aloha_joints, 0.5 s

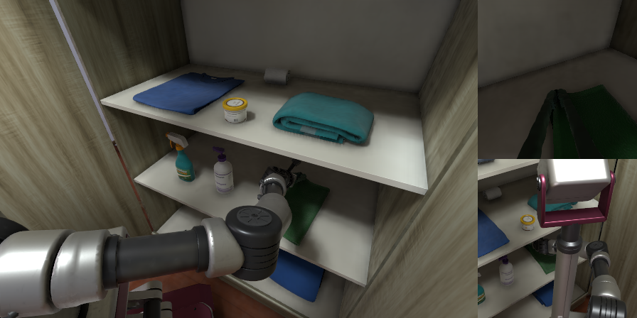R joints 6 100 70 69 22 -30 79, 770 392 45, 70 48 -53, 57 -82 1, 1. Torso joints 9. Camera 356 -238 693, 19 77 -61, 96 -26 -4
[0.098, 1.749, 1.224, 1.212, 0.377, -0.526, 1.380, 0.01, 0.009]

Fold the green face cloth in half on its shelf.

[0.089, 1.714, 1.223, 1.253, 0.409, -0.564, 1.385, 0.00, 0.009]
